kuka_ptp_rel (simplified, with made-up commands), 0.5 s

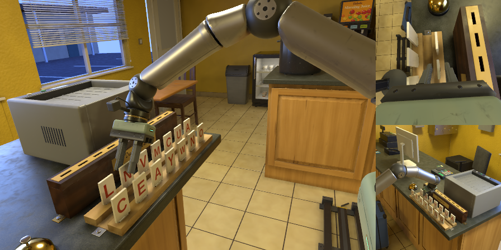R joints 8 53 15 71 25 59 78, 684 131 76, 0 54 -84, 100 0 0, 32. Torso joints 585. Base. Camera 253 573 405, 44 -83 -35, -89 -45 -7

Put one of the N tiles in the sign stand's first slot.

PTP_REL {A1 0.01, A2 0.52, A3 0.01, A4 0.26, A5 0.09, A6 -0.67, A7 -0.43}
